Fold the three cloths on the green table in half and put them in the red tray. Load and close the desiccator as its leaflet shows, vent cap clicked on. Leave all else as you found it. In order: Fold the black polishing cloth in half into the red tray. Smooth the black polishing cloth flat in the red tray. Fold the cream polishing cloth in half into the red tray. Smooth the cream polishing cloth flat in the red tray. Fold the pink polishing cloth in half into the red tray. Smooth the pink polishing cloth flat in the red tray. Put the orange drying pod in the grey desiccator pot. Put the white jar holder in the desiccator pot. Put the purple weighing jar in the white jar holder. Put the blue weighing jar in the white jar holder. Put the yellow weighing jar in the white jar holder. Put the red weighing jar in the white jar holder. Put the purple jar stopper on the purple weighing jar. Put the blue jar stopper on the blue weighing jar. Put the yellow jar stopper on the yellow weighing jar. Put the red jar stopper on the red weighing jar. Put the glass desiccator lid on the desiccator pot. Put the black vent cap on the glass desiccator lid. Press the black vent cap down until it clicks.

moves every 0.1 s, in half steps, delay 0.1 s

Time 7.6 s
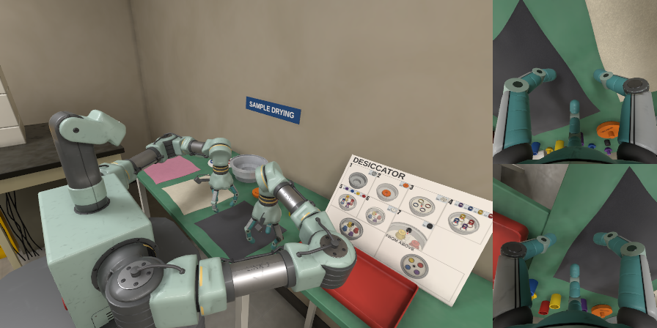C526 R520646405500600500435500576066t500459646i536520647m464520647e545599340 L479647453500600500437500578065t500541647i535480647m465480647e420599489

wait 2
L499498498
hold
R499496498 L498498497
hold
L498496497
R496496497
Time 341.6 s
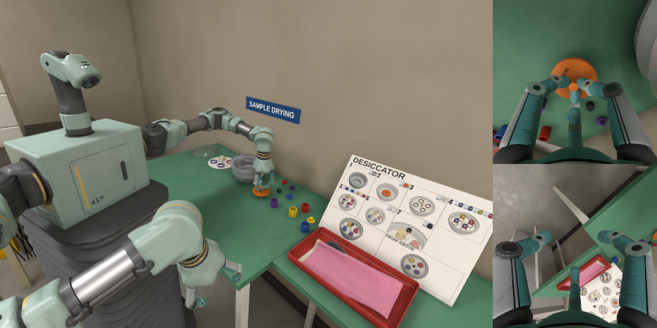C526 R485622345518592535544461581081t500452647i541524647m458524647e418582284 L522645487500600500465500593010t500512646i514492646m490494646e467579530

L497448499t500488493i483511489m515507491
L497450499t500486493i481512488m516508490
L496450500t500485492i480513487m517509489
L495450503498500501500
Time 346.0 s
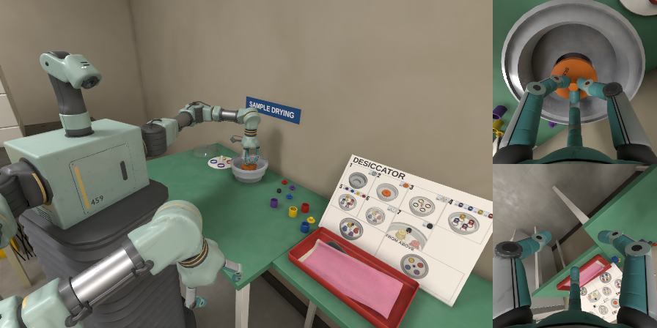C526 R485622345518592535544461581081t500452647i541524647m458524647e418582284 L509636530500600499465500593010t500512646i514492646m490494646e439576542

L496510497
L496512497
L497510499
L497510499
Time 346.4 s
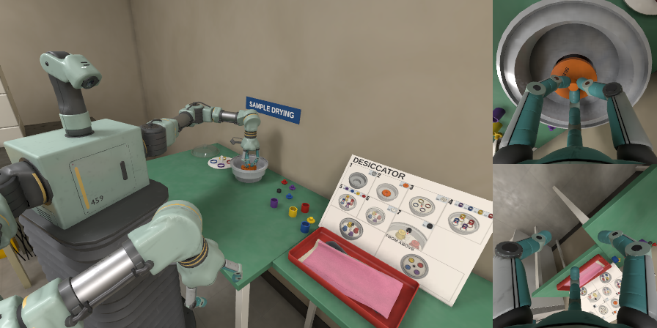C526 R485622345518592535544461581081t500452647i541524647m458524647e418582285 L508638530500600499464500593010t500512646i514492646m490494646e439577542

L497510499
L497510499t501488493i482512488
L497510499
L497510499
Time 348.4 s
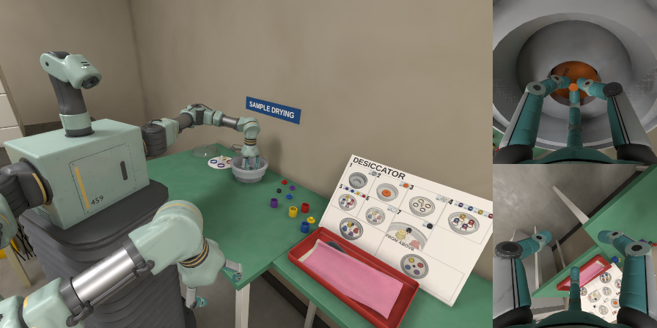C526 R485622345518592535544461581081t500452647i541524647m458524647e418582285 L509647530500600500465500594010t500512646i513492646m490494646e440578542

Lt501487493
Lt501493497i490507494m508503496
Lt500499500i499500500m501500500
Lt500502500i501499500m499499500
Lt500503500i502499500m498499500
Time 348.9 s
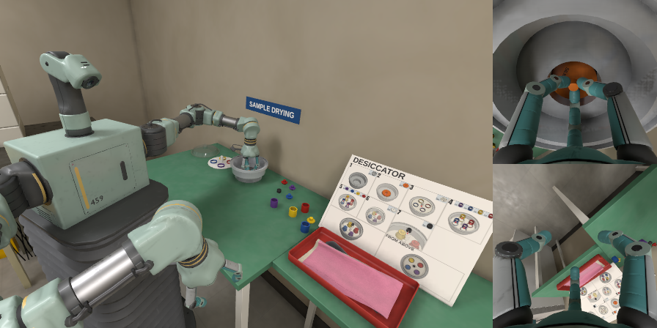C526 R485622345518592535544461581081t500452647i541524647m458524647e418582284 L509647530500600500465500593012t500513646i514492646m489494646e439578542

Lt500503499i502499499m497498499
hold
Lt500502500i502499500m498499500
Lt500502501i500500501m498499501
Lt500502501m498499501
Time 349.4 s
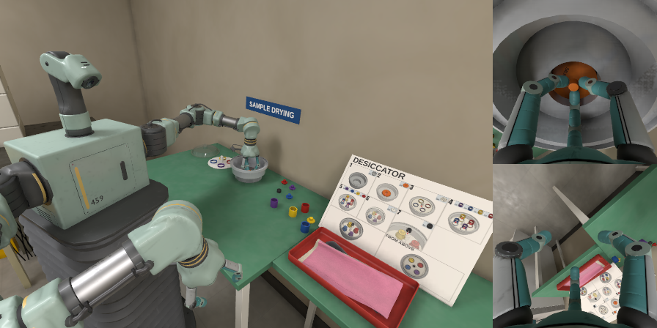C526 R485622345518592535544461581081t500452647i541524647m458524647e418582285 L508647530500600499465500593019t500517646i517490646m486492646e439578542

Lt500502501
Lt500502500
L497498499
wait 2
L497494499
L497490499
L497480499m499500500
L497470499
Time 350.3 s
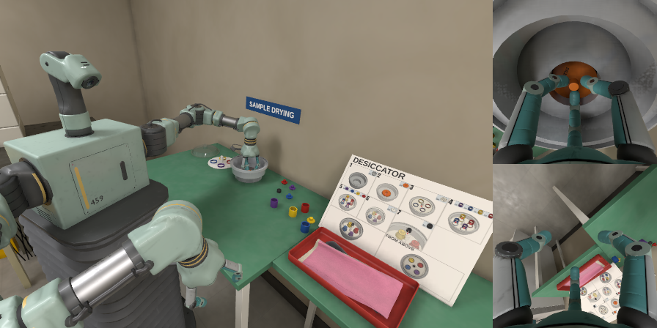C526 R485622345518592535544461581081t500452647i541524647m458524647e418582285 L508647530500600499465500593021t500519646i516491647m485491646e439578542

L497458499502502499500
L496450497
L497446499
L497444499
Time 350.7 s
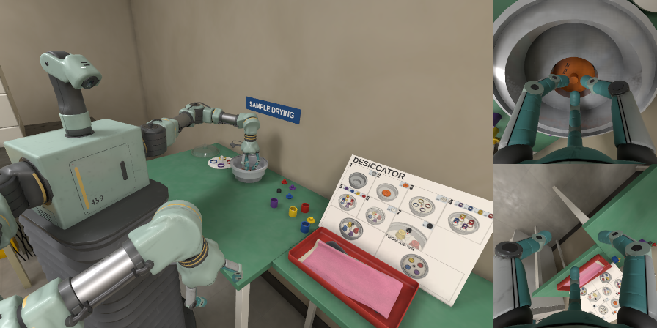C526 R485622345518592535544461581081t500452647i541524647m458524647e418582285 L508641530500600500465500594021t500519646i516491647m484491646e439577542

L494444501
L491446505
L479450516
L467456527e475494505
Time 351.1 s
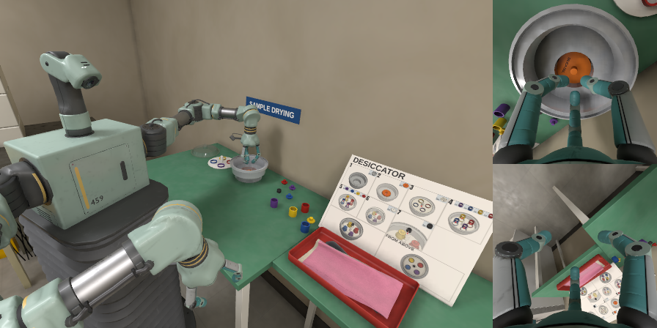C526 R485622345518592535544461581081t500452647i541524647m458524647e418582285 L508631530500600500465500594021t500519646i516491647m484491646e438574542

L452470541e458496507
L444484547
L437496556
L435500557
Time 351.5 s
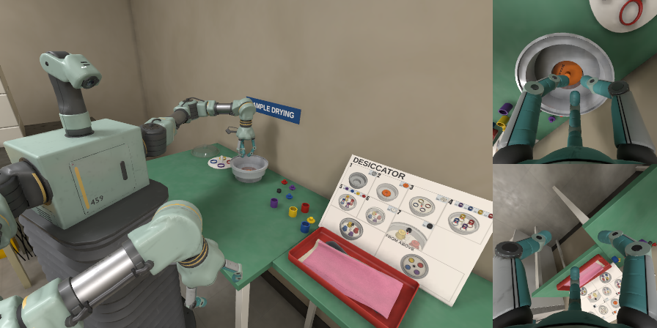C526 R485622345518592535544461581081t500452647i541524647m458524647e418582285 L501626537500600500465500594021t500519646i516491647m484491646e431572544

L435502557
L437502556
L436502558
L435504557e449500499
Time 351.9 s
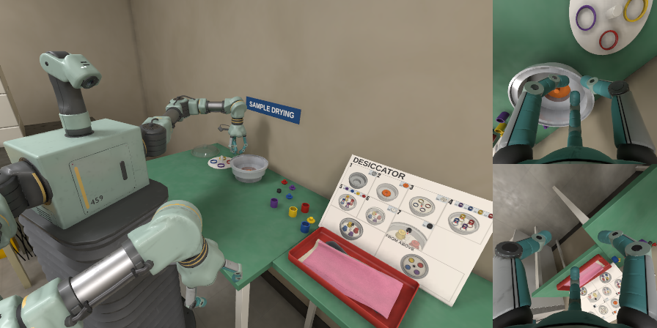C526 R485622345518592535544461581081t500452647i541524647m458524647e418582285 L490627547500600500465500594021t500519646i516491647m484491646e420571545

L439508555e451506498
L446514546
L456520541
L463522532
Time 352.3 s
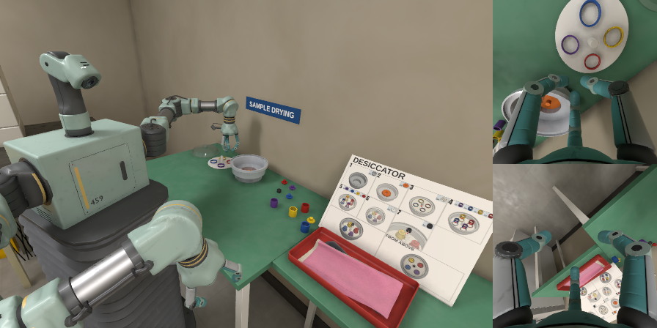C526 R485622345518592535544461581081t500452647i541524647m458524647e418582285 L480628557500600500465500594021t500519646i516491647m484491646e410571544

L467524527
L470526524
L472528523
L473528522
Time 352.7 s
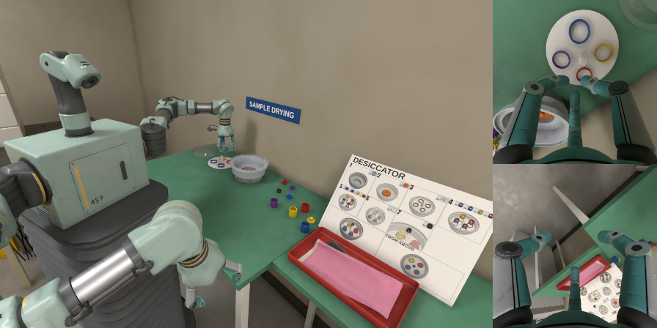C526 R485622345518592535544461581081t500452647i541524647m458524647e418582285 L474633563500600500465500594021t500519646i516491647m484491646e406573544

L477524520
L481520515
L485514511
L490508506
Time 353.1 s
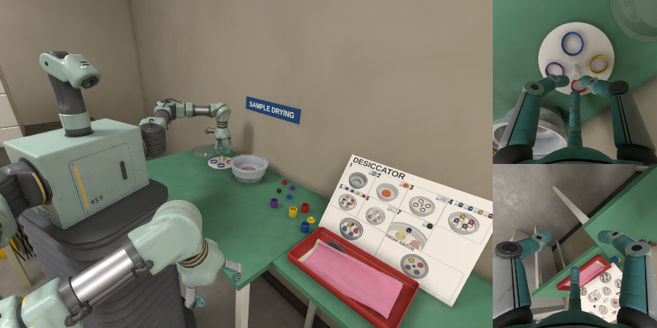C526 R485622345518592535544461581081t500452647i541524647m458524647e418582285 L471638567500600500465500594021t500519646i516491647m484491646e404575544

hold
hold
hold
L497500499t500505500i504498500m496497500
L497502499m495497500
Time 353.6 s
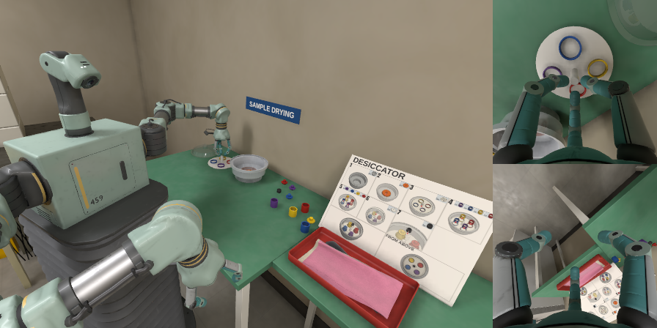C526 R485622345518592535544461581081t500452647i541524647m458524647e418582285 L470640568500600500465500594022t500519646i516491647m484491646e403576544

L497508499i504498500
L497512499
L497516499e504520503
L497516499
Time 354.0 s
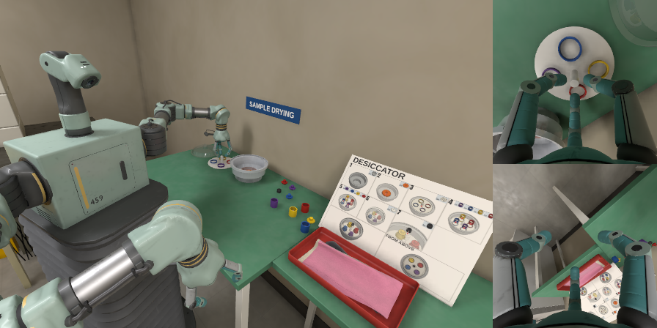C526 R485622345518592535544461581081t500452647i541524647m458524647e418582285 L469642568500600500465500594031t500524646i520488647m479488646e403576544

L497516499
L497516499
L497512499
L497508499
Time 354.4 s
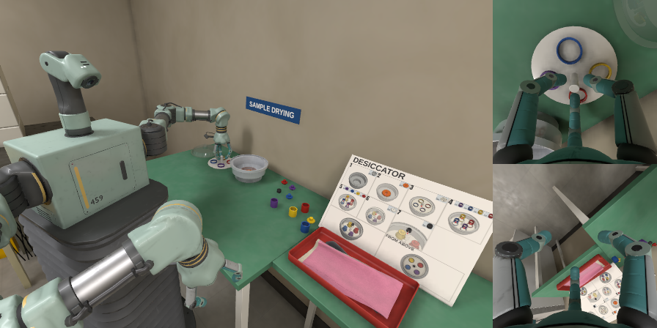C526 R485622345518592535544461581081t500452647i541524647m458524647e418582285 L470645568500600500465500594032t500524646i520488647m479488646e403579544

hold
hold
hold
Lt500497500i496502500m503502500
Lt500496500i495503500m504502500
